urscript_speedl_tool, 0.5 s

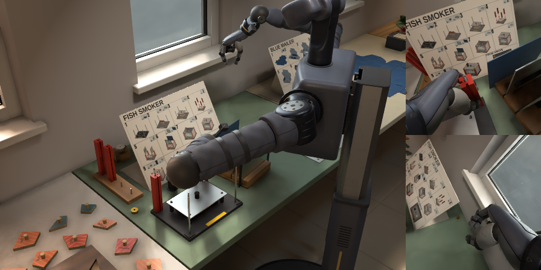R 108 730 1761, 0 100 0, -98 0 18, 22, tips 15 28 125, 24 65 125, 6 66 126, -10 40 66, -22 39 60. L -12 966 1353, 26 93 27, 72 -1 -69, 19, tips 13 -29 125, 23 -63 125, 6 -62 125, -10 -43 56, -22 -42 51. Base. Camera 1062, -1 53 85, 100 1 0

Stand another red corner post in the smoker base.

speedl(in_tool([0.000, 0.000, 0.000, 0.00, 0.00, 0.00]), a=5) # right
rq_move(196) # right
set_thumb([0.000, 0.000, 0.000]) # right
set_index([0.000, 0.000, 0.000]) # right
set_middle([0.000, 0.000, 0.000]) # right
set_ring([0.000, 0.000, 0.000]) # right
set_little([0.000, 0.000, 0.000]) # right
speedl(in_tool([-0.007, 0.000, 0.016, 0.00, 0.00, 0.00]), a=5) # left
rq_move(246) # left
set_thumb([-0.002, -0.001, -0.002]) # left
set_index([0.000, 0.000, 0.000]) # left
set_middle([0.000, 0.000, 0.000]) # left
set_ring([0.000, 0.000, 0.000]) # left
set_little([0.000, 0.000, 0.000]) # left
set_base([0.000, 0.000, 0.000])
